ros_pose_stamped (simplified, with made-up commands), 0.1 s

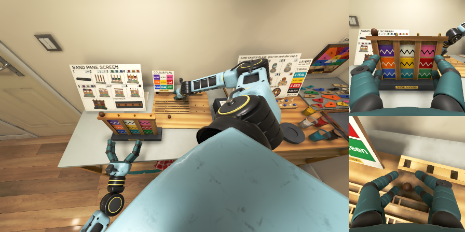R 474 -541 41, 49 -33 -81, -56 -83 0, 32, tips 18 -24 131, 19 24 131, -19 25 131, -19 -25 131. L 398 -55 149, 65 -75 8, -75 -66 0, 110, tips 19 63 131, 19 -63 131, -19 -63 131, -19 63 131. Base. Head -49 55. Camera 100 -56 659, 38 -42 -82, -75 -66 0
right_pose: {position: {x: 0.4742, y: -0.5408, z: 0.0410}, orientation: {x: 0.909, y: -0.279, z: 0.295, w: 0.090}}
right_gripper: {position: 0.0324}
right_thumb: {thumb_x: 0.0184, thumb_y: -0.0244, thumb_z: 0.1310}
right_index: {index_x: 0.0186, index_y: 0.0242, index_z: 0.1315}
right_middle: {middle_x: -0.0186, middle_y: 0.0247, middle_z: 0.1312}
right_ring: {ring_x: -0.0186, ring_y: -0.0248, ring_z: 0.1309}
left_pose: {position: {x: 0.3984, y: -0.0546, z: 0.1491}, orientation: {x: 0.616, y: -0.281, z: 0.670, w: 0.305}}
left_gripper: {position: 0.1099}
left_thumb: {thumb_x: 0.0186, thumb_y: 0.0631, thumb_z: 0.1314}
left_index: {index_x: 0.0186, index_y: -0.0630, index_z: 0.1310}
left_middle: {middle_x: -0.0186, middle_y: -0.0632, middle_z: 0.1312}
left_ring: {ring_x: -0.0186, ring_y: 0.0631, ring_z: 0.1309}
base: {forward: 0.0000, left: 0.0000, turn_left: 0.000}
head: {pan: -0.847, tilt: 0.966}

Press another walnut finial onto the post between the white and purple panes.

right_pose: {position: {x: 0.4778, y: -0.5436, z: 0.0354}, orientation: {x: 0.909, y: -0.279, z: 0.296, w: 0.091}}
right_gripper: {position: 0.0323}
right_thumb: {thumb_x: 0.0184, thumb_y: -0.0243, thumb_z: 0.1312}
right_index: {index_x: 0.0186, index_y: 0.0240, index_z: 0.1316}
right_middle: {middle_x: -0.0186, middle_y: 0.0245, middle_z: 0.1312}
right_ring: {ring_x: -0.0186, ring_y: -0.0252, ring_z: 0.1310}
left_pose: {position: {x: 0.3981, y: -0.0545, z: 0.1492}, orientation: {x: 0.615, y: -0.281, z: 0.670, w: 0.305}}
left_gripper: {position: 0.1096}
left_index: {index_x: 0.0186, index_y: -0.0631, index_z: 0.1306}
left_middle: {middle_x: -0.0186, middle_y: -0.0629, middle_z: 0.1306}
left_ring: {ring_x: -0.0186, ring_y: 0.0628, ring_z: 0.1310}
base: {forward: 0.0000, left: 0.0001, turn_left: 0.000}
